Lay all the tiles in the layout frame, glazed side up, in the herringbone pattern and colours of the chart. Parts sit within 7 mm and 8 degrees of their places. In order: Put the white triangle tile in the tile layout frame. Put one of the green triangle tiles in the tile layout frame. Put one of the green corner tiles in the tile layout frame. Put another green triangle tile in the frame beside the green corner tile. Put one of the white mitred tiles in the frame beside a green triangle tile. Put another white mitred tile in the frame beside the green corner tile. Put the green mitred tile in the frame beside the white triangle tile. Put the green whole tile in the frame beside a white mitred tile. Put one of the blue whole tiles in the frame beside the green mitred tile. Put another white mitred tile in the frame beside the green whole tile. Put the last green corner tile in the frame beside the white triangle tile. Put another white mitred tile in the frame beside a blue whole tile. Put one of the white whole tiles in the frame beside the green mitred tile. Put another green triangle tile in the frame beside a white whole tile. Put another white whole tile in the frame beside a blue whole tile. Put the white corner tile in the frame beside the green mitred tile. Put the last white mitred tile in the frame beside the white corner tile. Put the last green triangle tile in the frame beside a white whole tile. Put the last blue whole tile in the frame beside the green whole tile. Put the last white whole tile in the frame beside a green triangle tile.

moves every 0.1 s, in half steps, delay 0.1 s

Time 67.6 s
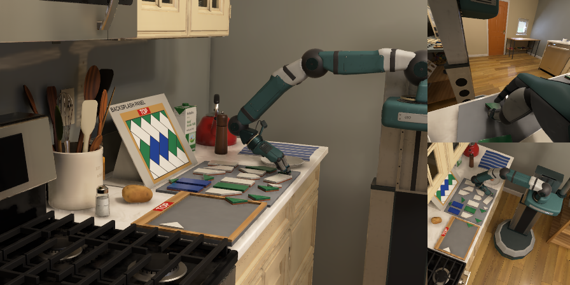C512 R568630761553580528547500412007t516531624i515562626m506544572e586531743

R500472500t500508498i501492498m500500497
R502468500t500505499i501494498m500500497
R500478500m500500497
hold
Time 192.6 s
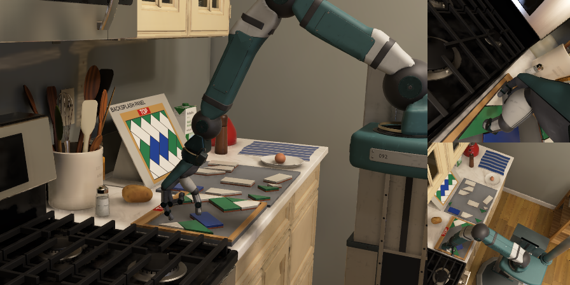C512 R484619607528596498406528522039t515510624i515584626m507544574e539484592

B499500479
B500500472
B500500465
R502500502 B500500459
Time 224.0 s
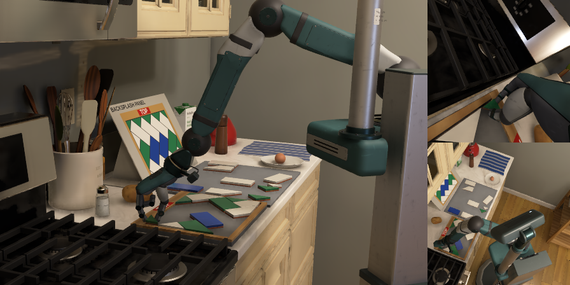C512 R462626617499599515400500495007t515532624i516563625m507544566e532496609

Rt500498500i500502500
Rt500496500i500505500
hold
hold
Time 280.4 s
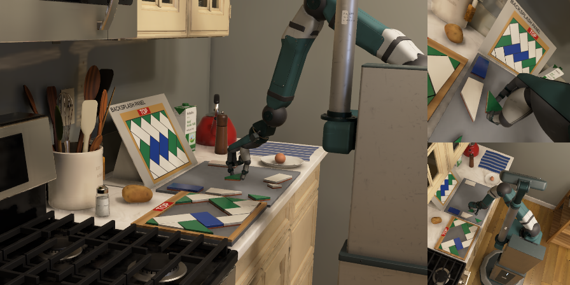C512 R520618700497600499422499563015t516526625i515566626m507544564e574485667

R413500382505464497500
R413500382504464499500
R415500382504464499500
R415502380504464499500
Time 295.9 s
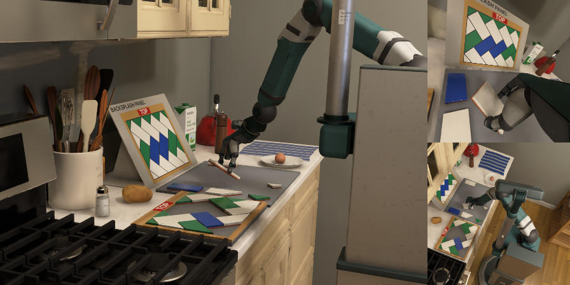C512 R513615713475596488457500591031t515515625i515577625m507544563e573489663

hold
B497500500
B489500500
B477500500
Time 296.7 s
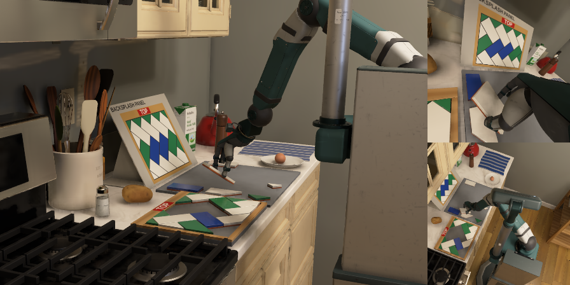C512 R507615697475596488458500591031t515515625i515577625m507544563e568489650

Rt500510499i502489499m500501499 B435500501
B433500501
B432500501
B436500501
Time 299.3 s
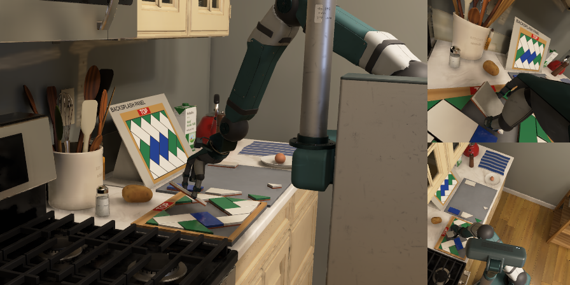C512 R486615642475596488457500590032t515514625i516577626m507545563e546489593

R502524502
R502524502
R502518500
R500510500
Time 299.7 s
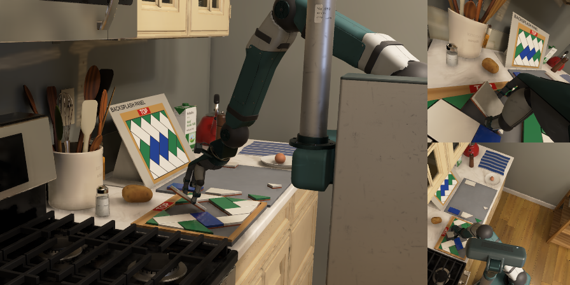C512 R486620643473595488460500592032t515514625i516577626m507545563e545493594

R496510497
R493516495500500502500
R491522495
R492520497
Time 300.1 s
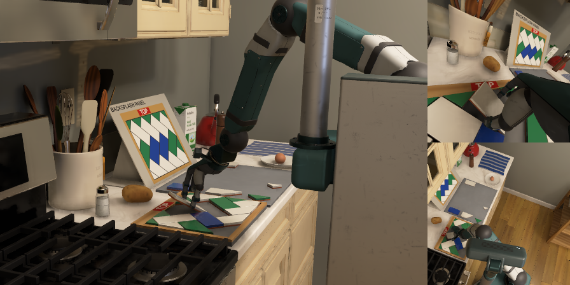C512 R486623642472595488460500592032t515514625i516577626m507545563e544496595

R496512497
hold
R500500498
hold
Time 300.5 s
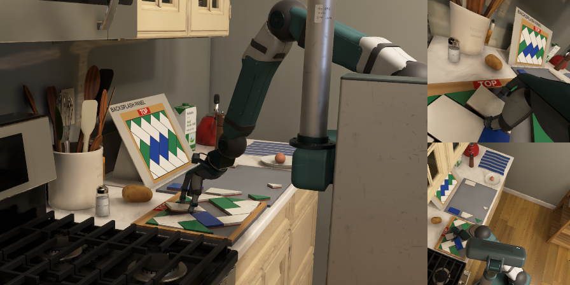C512 R485625642472595488460500592032t515514625i516577626m507545563e543498595

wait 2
Rt500505499i500495499
Rt500499500i500499500
Rt500498500i500502500
R500500500t500496500i500504500
Rt500496500i500504500
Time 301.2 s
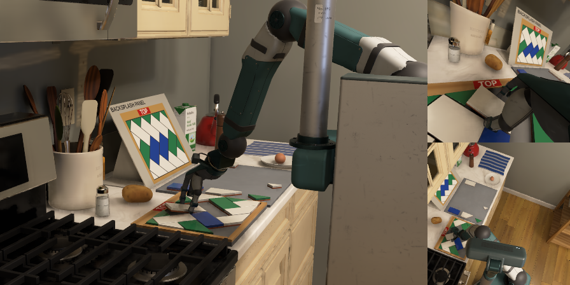C512 R485626642472595488460500592034t515513624i516578626m507545563e543498595

hold
hold
Rt500498500
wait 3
R500494500t500505500i500495500m499498512
R502488502t500512500i500489500
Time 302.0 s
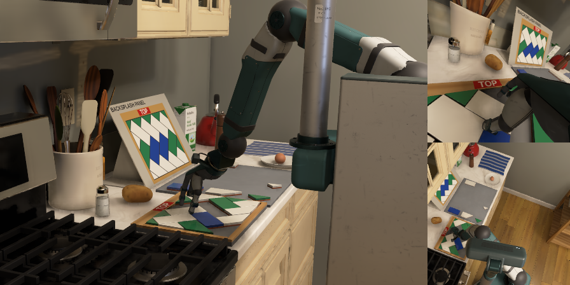C512 R485626642472595488460500592040t515509624i516582626m507545563e543498595

R509480509500502500500t500512500i500488500
R521478521500504500500t500511500i500494500
R547482548503508496500t500500499i500497500
R574490574503512494500t500504499i500493498m500501499
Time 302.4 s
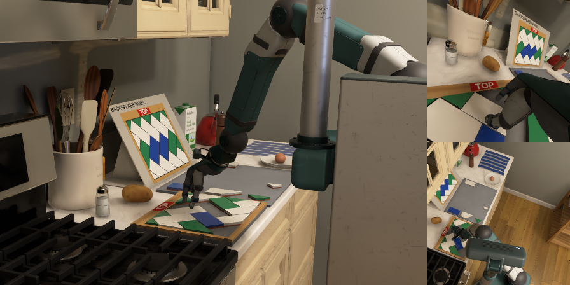C512 R486622644472595488462500592021t515521625i516571626m506543574e545495596

R590496588503516494500t500499500i500498500m500501500
R597498596503516494500t500504500i500496499m500500499
R596500598503516492500i499502501m500500501
R598500600501516492500i500498500
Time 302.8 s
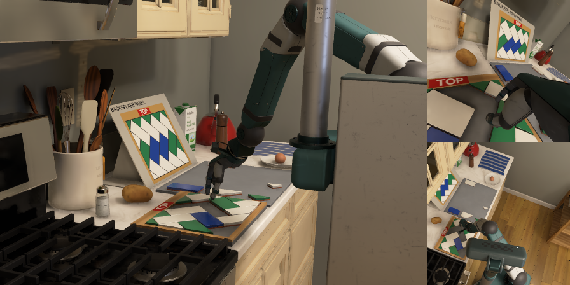C512 R503621661474596493471499596019t515522624i516568625m506544574e554495603

R598500600501516492500t500499500i500501500
R600498600503514492500t500500501i500501500
R600500598503514492500
R600500598501514492500t500501500
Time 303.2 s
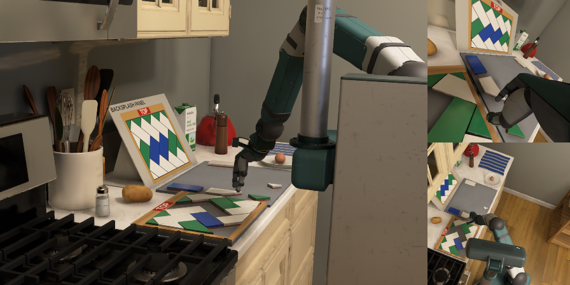C512 R523621682479598497482500598017t515524624i516568625m506544574e565498611

R600504598501512492500
R598506598501512492500
R597508596501510492500
R588510588501508494500
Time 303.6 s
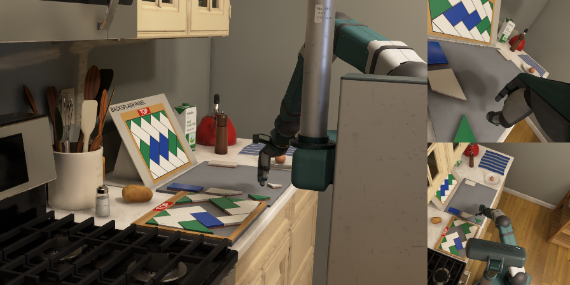C512 R544622702484599498491500600017t516525624i516569626m506544574e576505618

R572510570501508496500
R553508549503506496500
R530504527502502498500
hold
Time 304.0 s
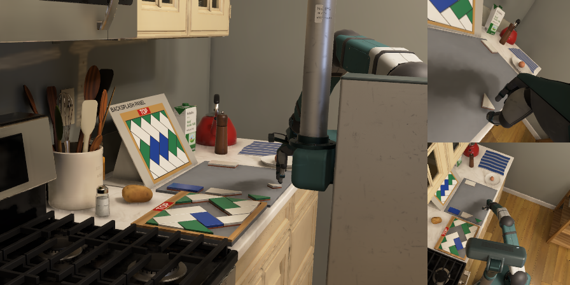C512 R559624717488599499497500600017t516525624i516569626m506544574e583515623

hold
hold
hold
hold
hold
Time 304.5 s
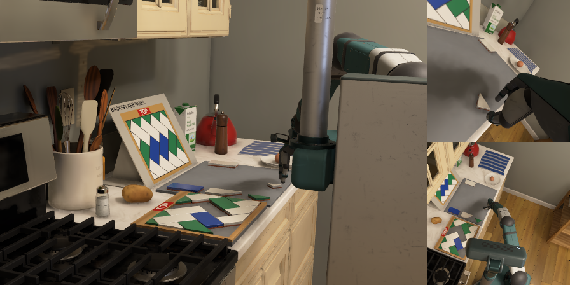C512 R560624719488599500497500600017t516525624i516569626m506544574e584516623

R488510500
R476520500500500502500
R472524498499500504500
R476522498
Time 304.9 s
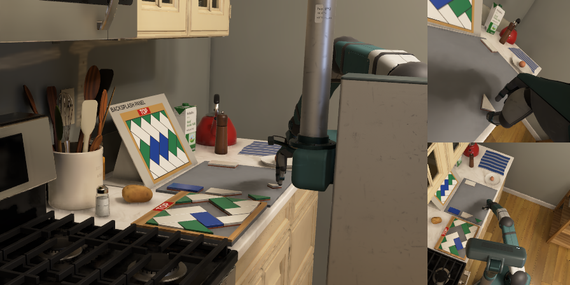C512 R557627719487599499497500600017t516525624i516569626m506544574e583518623

R486516498
R496510499
hold
R500502500
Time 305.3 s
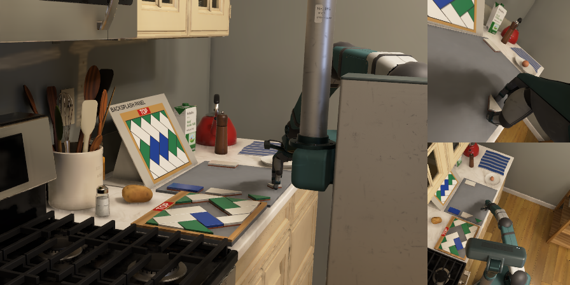C512 R555630718486599499497500600017t516525624i516569626m506544574e581522623

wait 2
Rt500505500i500495500
hold
Ri500494500
Rt500504500i500494500
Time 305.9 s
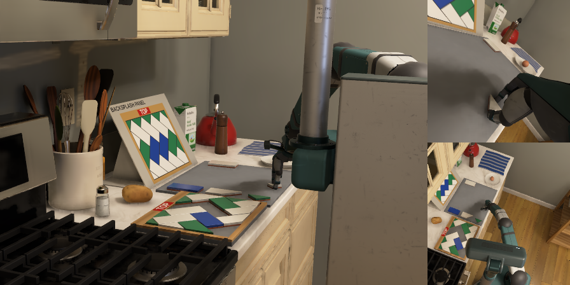C512 R555630719486599500497500600011t515529624i516565626m506544574e581522623

Rt500504500i500494500
Rt499500500i500497499
Rt500503499i501494498m500500499
Rt500508498i501491497m500500497
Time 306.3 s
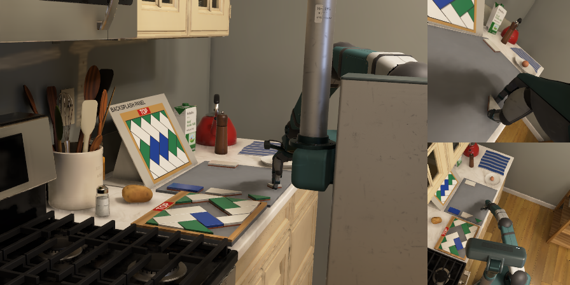C512 R555629719486599500497500600009t515529625i516562626m506544574e581522623

Rt501510497i501491497
Rt501508498i501493498m500500497
R500496500t500505499i500496499m500500497
R500486500t500504499i500497499m500500497
R500474500m500500497
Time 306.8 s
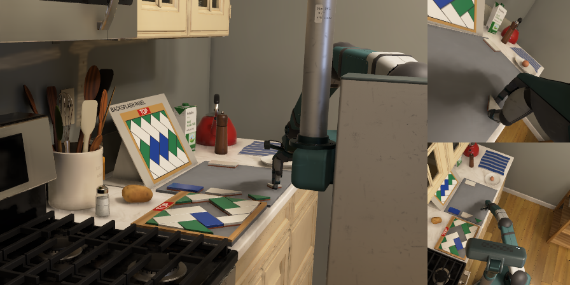C512 R555629718486599499497500600008t515530624i515561625m506544571e581522623

R500466500m500500497
R500472500
R500486500
R500496500
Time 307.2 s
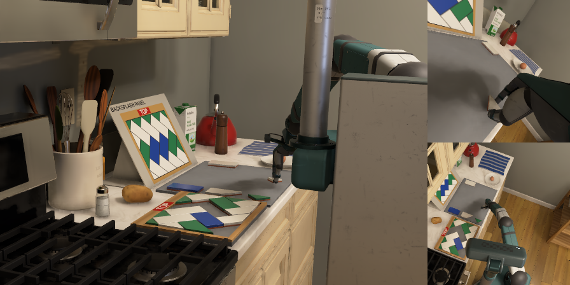C512 R555624718486599500497500600008t515530624i515562625m506544567e581517623

hold
hold
R494488485500498500500
R487478464500496500500
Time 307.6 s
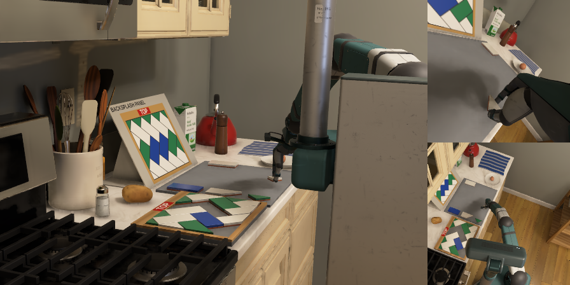C512 R555623718486599499497500600008t515530624i515562625m506544567e581517623

R476480432500492500500
R466492406500490498500
R458498388500486498500t501505499i501495499
R455500380498486498500t501506498i501494498m500500499
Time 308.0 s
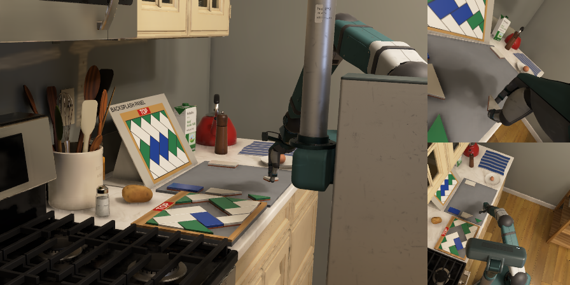C512 R549620703487599500490499600008t515530624i515562625m506544567e579505619

R454500378498484498500t501507498i501493498m500500498
R454500378498482498500t500508498i501492498m500500497
R454500378498482498500t500509498i501491498
R452500377498482500500t501510497m500501498
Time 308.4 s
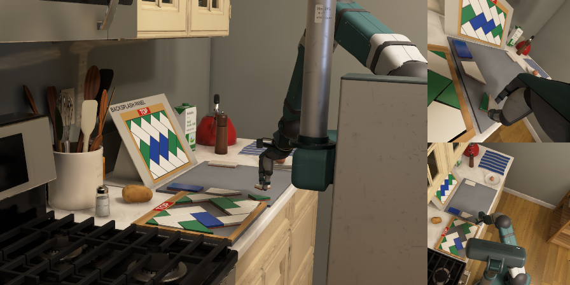C512 R540620677488599498478499598007t515530624i515561625m506544564e573493612

R452500377498480500500t501510497i502490497
R452502377498478498500i502489497
R452502377500476498500
R450502377500476500500
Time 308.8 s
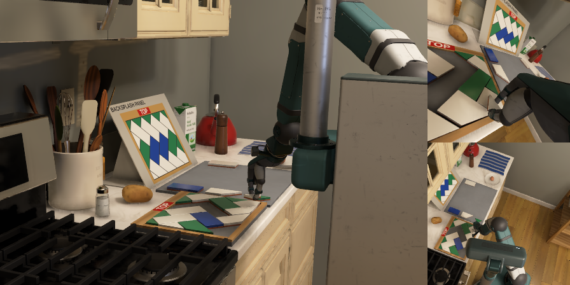C512 R531620652490599496464500593007t515531624i516561626m506545563e565486604

R448502379498474500500
R443504382498472498500
R434508389500470498500
R431510392500468500500
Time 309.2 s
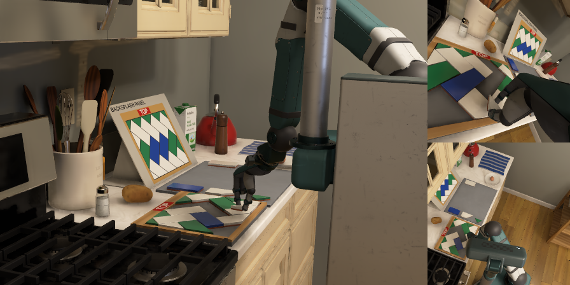C512 R521621628492600495447500585007t515531624i516561626m506545563e556482596

R446510389500470500500
R470512388500474500500
R486510405498480500500
R490508430498484500500
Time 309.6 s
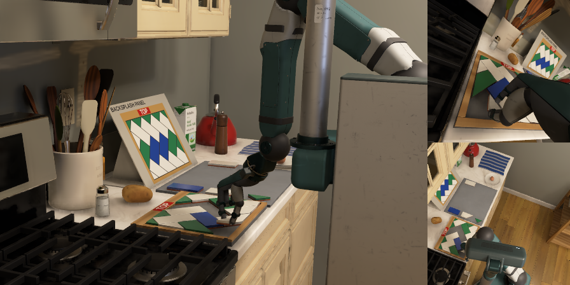C512 R512623606494600494431500572007t515531624i516561626m506545563e546483586

R494504461
Rt501507499i501493498
Rt501504499i500496498m500500501
Rt501505499m500499502
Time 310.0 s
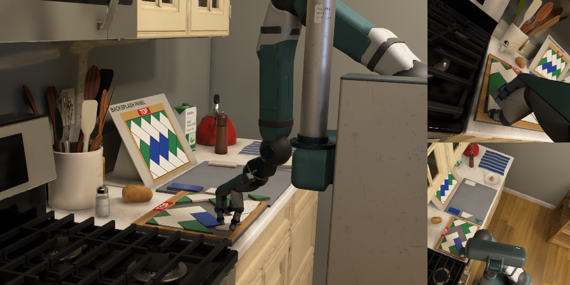C512 R511624599494600494427500568008t515530624i516561626m506545563e542483583

Rm500499503
Ri501495499
hold
R500500500
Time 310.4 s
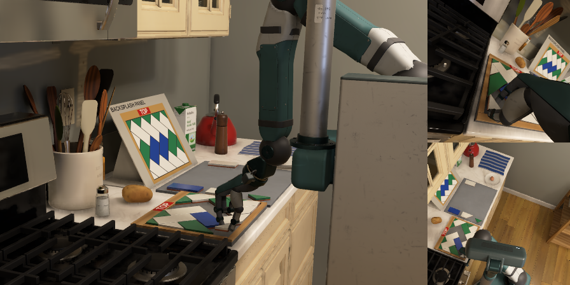C512 R511624599494600493427500568008t516531624i515562625m506544566e542483582

hold
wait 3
R499504504
R501510506
R501512504
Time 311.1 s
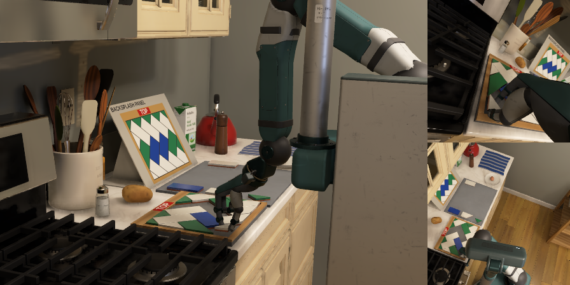C512 R511624599494600493427500568008t516531624i516562626m506544566e542484583

R502512502
R500508500
R500506500
hold
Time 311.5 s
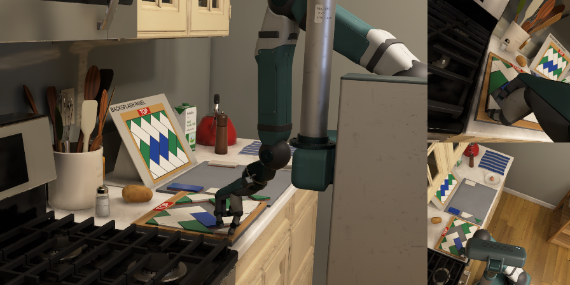C512 R511626600494600493427500569008t516531624i516562626m506544566e541486584

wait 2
Rt500502499i500497499
Rt500499500i500499500
Rt500498500i500502500
Rt500496500i500505500
hold
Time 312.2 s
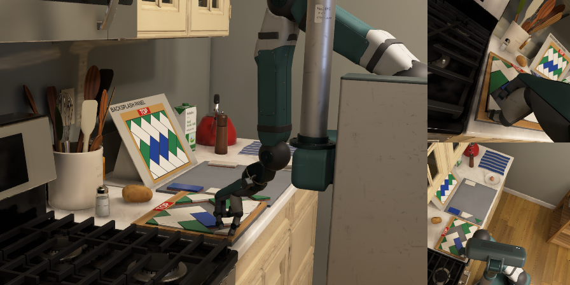C512 R511627600494600494427500569010t515529624i516563626m506544566e541486584

Rt500499500i500504500m500500502
Rm500498504
Rt500500501m500499504
Rm500499504
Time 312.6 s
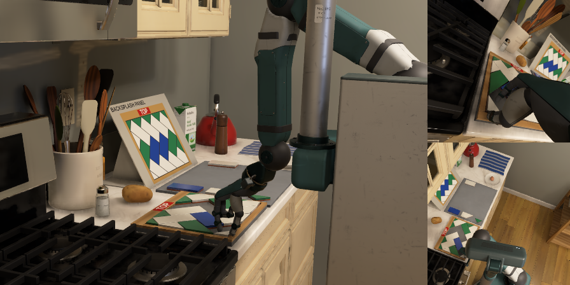C512 R511627600494600494427500569014t515527624i516568626m506543569e541486584

Rt500499500
Rm500500502
Rm500501502
hold
R500494500t500488500i500511500
R500486500t500483500i500516500m500500501
